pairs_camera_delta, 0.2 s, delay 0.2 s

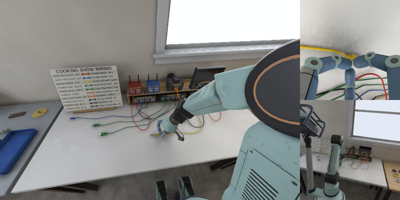R 65 203 608, -39 66 64, -92 -24 -31, 7, tips 0 -5 134, 12 7 133, -13 8 133. Base. Head -8 45. Camera 596, 0 -71 -71

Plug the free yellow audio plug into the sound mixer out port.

position x=+0 y=+0 z=+0 grip=+8 thumb thumb_x=+0 thumb_y=+24 thumb_z=-20 index index_x=+0 index_y=+0 index_z=+0 middle middle_x=+0 middle_y=+0 middle_z=+0 | base forward=+0 left=+0 turn_left=+0.0 | head pan=+0.0 tilt=+0.1
